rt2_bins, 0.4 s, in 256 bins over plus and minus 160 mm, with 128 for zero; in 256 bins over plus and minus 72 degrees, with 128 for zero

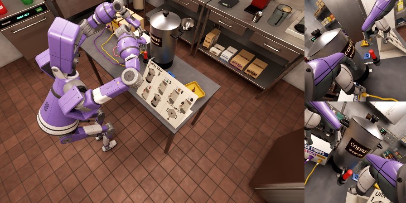R 579 -45 1117, 2 0 -100, 99 -13 2, 25, tips 15 19 124, 15 74 125, 6 43 75, -10 40 66. L 644 110 1122, 0 0 -100, -60 80 0, 53, tips 15 -13 124, 23 -81 126, 6 -81 125, -10 -40 66. Base. Camera 123 -765 1872, 31 39 -87, 79 -61 0

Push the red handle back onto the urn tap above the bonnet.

0 113 126 130 128 128 128 191 128 128 128 128 128 128 128 128 128 128 128 128 128 128 128 128 128 128 116 128 128 128 128 128 128 128 128 128 128 128 128 128 128 128
